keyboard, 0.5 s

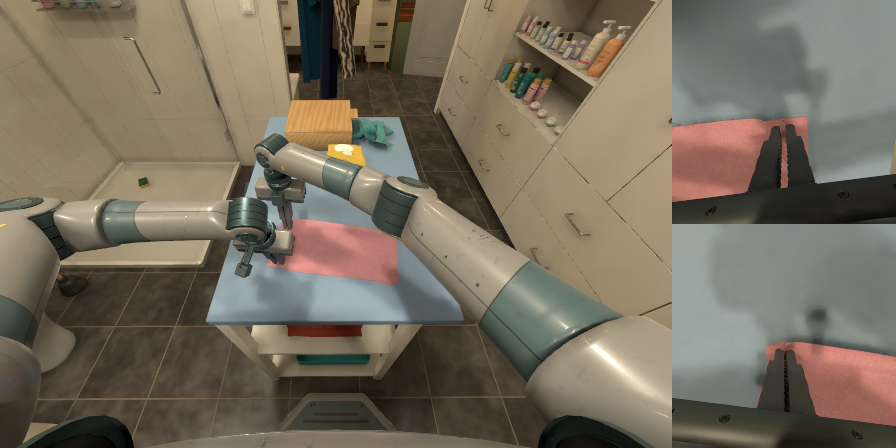R -150 623 519, 0 100 -3, 99 0 -10, 2. L -160 622 390, 3 96 26, -100 0 10, 8. Base. Head 0 50. Camera 639, 0 77 64, 100 0 0

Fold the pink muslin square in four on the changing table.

R> d13 r35 s1 L> d13 r35 s1 x7
